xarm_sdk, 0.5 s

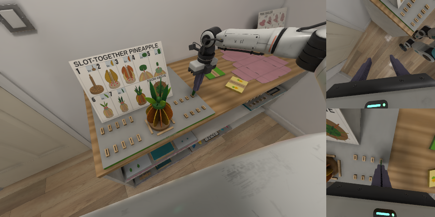R 548 -349 94, 0 0 -100, 17 -99 0, 2. L 407 472 332, 0 0 -100, -57 -82 0, 70. Base. Head -18 52. Camera 142 -23 532, 59 -19 -79, -31 -95 0
right.set_servo_cartesian([548.1, -349.3, 93.9, 179.9, 0.1, 9.8])
right.set_gripper_position(14)
left.set_servo_cartesian([406.5, 472.5, 332.5, -179.9, 0.1, -34.7])
left.set_gripper_position(464)
base.move(0.0, 0.0, 0.0)
head.move(-18.0, 51.9)

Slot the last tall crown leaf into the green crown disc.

right.set_servo_cartesian([547.4, -348.8, 135.3, 179.9, 0.1, 9.8])
right.set_gripper_position(1)
base.move(-0.1, 0.0, 0.0)
